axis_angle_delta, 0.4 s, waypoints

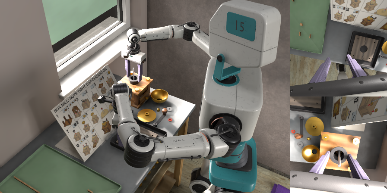R 539 -354 149, 0 0 -100, 94 -33 0, 65. L 450 139 197, 0 0 -100, 5 -100 0, 61. Base. Camera 140 1009 1215, 18 -74 -65, -97 -24 0

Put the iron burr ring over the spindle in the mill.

right position: 0.0 0.0 -1.6; gripper: 5.5
left position: 0.0 0.0 0.0
base: 0.0 0.0 0.0
